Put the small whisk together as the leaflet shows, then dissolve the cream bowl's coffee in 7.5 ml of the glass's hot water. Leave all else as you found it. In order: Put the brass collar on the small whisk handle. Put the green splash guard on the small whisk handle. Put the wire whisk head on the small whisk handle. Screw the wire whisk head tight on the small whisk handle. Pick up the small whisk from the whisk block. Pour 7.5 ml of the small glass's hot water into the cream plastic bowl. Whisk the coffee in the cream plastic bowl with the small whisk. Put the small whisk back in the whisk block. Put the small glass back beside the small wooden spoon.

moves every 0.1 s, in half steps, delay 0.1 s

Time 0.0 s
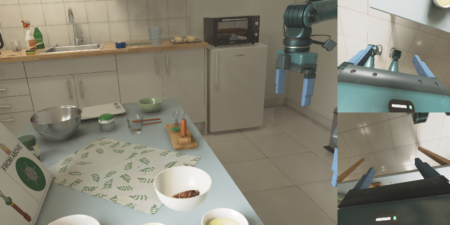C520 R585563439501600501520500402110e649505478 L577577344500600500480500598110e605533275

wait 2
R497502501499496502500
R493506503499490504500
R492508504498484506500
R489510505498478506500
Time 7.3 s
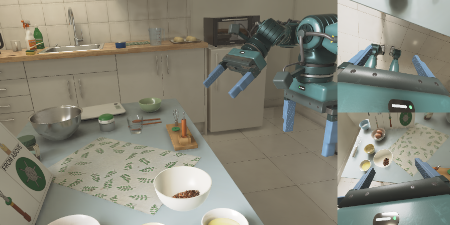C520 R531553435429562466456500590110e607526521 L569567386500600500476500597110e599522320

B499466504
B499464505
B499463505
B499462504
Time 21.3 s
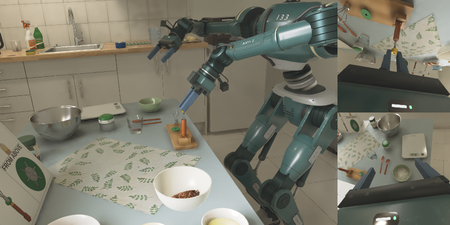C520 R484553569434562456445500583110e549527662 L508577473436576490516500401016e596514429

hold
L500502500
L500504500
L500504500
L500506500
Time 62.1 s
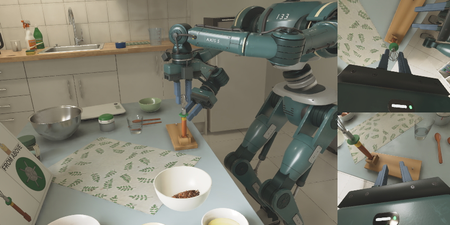C520 R513597500434557452441500581032e529562598 L510572473500600500598500520024e579527444

L500500500500606500500e502490497
L500502500500606500500
L500502500500604500500
L500502500501606498500
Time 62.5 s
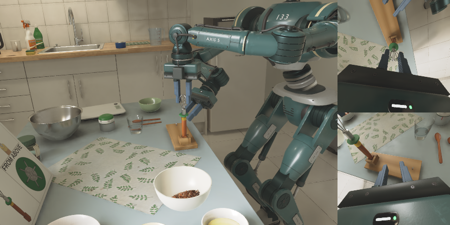C520 R513597500434557452441500581032e529562598 L510572473500600500583500444024e579526444

L500502500501606498500
L500502500500604500500
L500502500500606500500e501492498
L500502500500598500500
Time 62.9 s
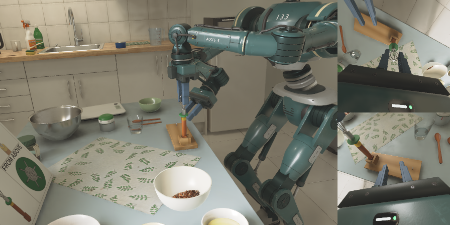C520 R513597500434557452441500581032e529562598 L510572473500600500516500401024e579526444

L500500500500560500500
L500500500500520500500
hold
hold
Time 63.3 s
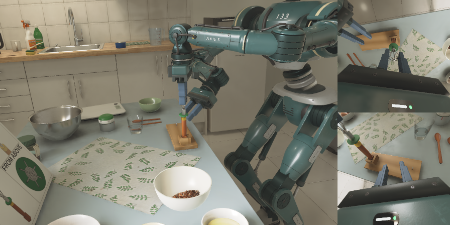C520 R513597500434557452441500581032e529562598 L510572473500600500479500402024e579525444

R498512496
R493524493
R491528492
R492528490
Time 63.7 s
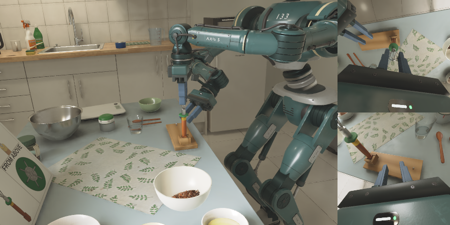C520 R512600499433557452442500581032e530563597 L510572473500600500480500402024e579525444

R492528490
R494526491
R496520495
R498514499
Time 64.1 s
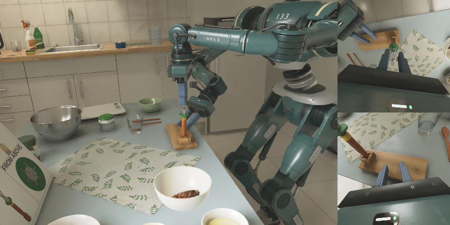C520 R510606496434557452442500581032e531565596 L510572473500600500480500402024e579525444

R500512500
R501514503
R501514503
hold
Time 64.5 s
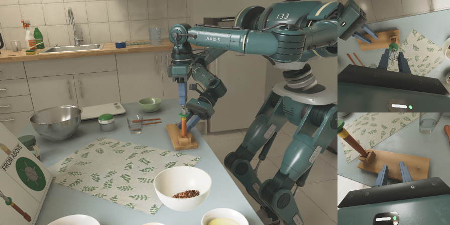C520 R510607496433556451441500581032e532565596 L510572473500600500480500402024e579525444

hold
L500502500500500500510
hold
hold
L498500499
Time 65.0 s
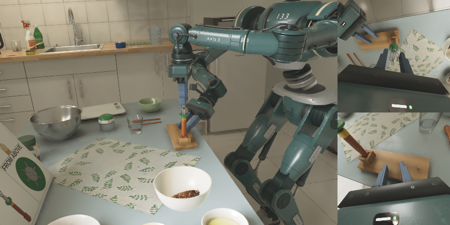C520 R510607496433556451441501581032e532565596 L510572473499600500480500402034e579525444

L498500499501476498500
L498500499500434500500
L500502500500406500500
L500502500500396500500e500502500
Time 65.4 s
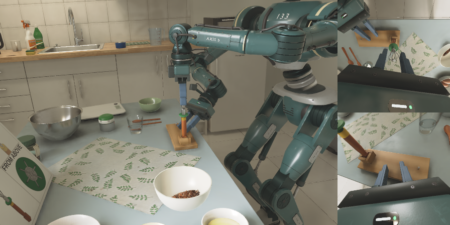C520 R510607496433556451441501581032e532566596 L510572473500600500512500401034e579526444

L498500499500394500500
L497500501500394500500
L497502501500396500500e499498502
L498502499499396502500
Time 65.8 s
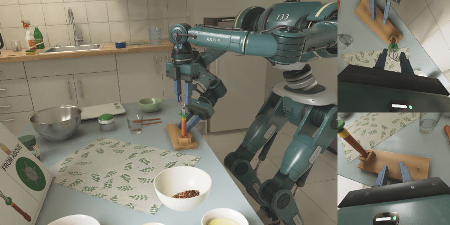C520 R510607496433556451441501581032e532566596 L510572473500600500580500441034e579527444

L498500499499396502500
L500500500500396500500
L500500500500396500500
L500502500500394500500e500502500
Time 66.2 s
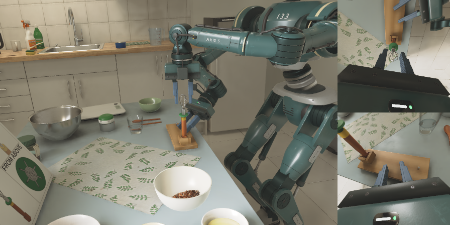C520 R510607496433556451441501581032e532566596 L510572473500600500599500517034e579528444

L498502499500396500500
L498500499500396500500
L499500502502396501500
L500502500502396501500e501502498
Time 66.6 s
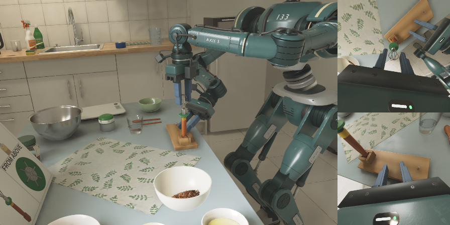C520 R510607496433556451441501581032e532566596 L510572473500600500556500583034e578529445

L498502499500396500500
L498500499500396500500
L500502500500396500500
L498502499500394500500e499504502
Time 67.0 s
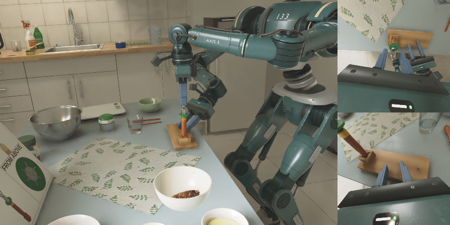C520 R510607496433556451441501581032e532566596 L510572473500600500480500598034e579530445

L498502499500394500500
L500500500500394500500
L500500500500394500500e499504502
L498500499499396502500
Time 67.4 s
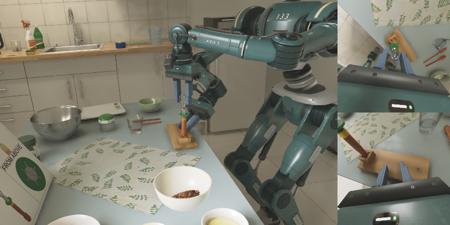C520 R510607496433556451441501581032e532566596 L510572473500600500415500553034e578531445

L498500499499396502500
L500502500500396500500
L498502499500418500500e499504502
L498502499500462500500
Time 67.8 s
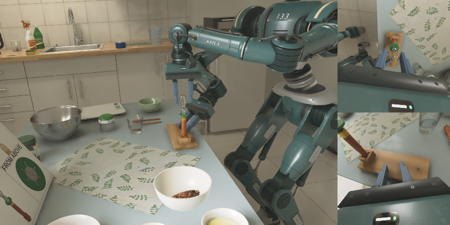C520 R510607496433556451441501581032e532566596 L510572473500600500402500478034e578533446

hold
L500502500502500501500
hold
L498502499500500500500
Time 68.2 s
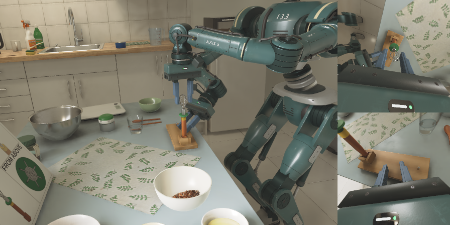C520 R510607496433556451441501581032e532566596 L510572473500600500405500469034e578533445

hold
L498500499500500500479
hold
hold
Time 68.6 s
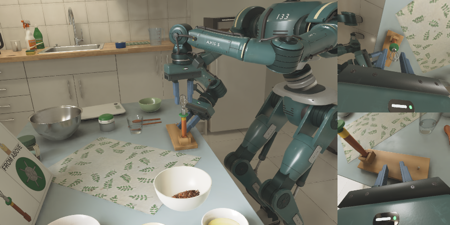C520 R510607496433556451441501581032e532566596 L510572473500600500405500469026e578533445

hold
L499502502500508500500
L499502502500544500500
L500502500499584497500
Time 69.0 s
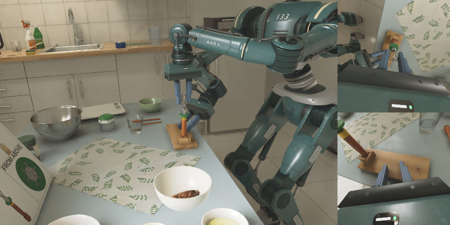C520 R510607496433556451441501581032e532566596 L510572473499600500403499476024e578532445

L498502499499602497500e501488498
L498502499501606498500
L501502498501604498500
L500502500500604500500
